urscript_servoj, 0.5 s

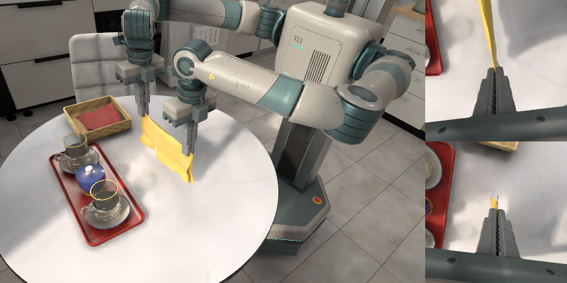R joints 97 35 -87 88 -85 97 -36, 665 -209 886, 0 0 -100, -100 0 0, 2. L joints 96 12 -86 77 95 -96 -24, 665 1 881, -1 0 -100, -100 0 1, 2. Torso joints 540. Camera 1058 428 1409, -58 -50 -64, -72 69 11
servoj([1.6923, 0.6119, -1.5157, 1.5436, -1.4781, 1.6940, -0.6291]) # right
rq_move(250) # right
servoj([1.6783, 0.2016, -1.5029, 1.3401, 1.6548, -1.6827, -0.4221]) # left
rq_move(250) # left
set_torso([0.540])

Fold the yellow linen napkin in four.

servoj([1.6657, 0.6309, -1.5243, 1.5922, -1.5200, 1.6519, -0.6046]) # right
rq_move(244) # right
servoj([1.6543, 0.2260, -1.5150, 1.4183, 1.6001, -1.6326, -0.3749]) # left
rq_move(244) # left
